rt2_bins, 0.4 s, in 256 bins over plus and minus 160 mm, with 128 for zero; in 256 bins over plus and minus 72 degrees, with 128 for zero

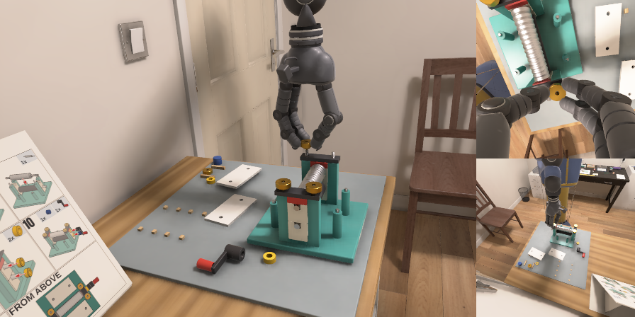R 688 -112 162, 0 1 -100, 75 -66 -1, 15, tips 0 -20 176, 15 18 179, -15 17 178. Camera 778 612 429, 7 -92 -38, -100 -4 -8

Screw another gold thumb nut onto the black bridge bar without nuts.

0 128 128 120 127 128 128 255 128 128 128 128 128 128 128 128 128
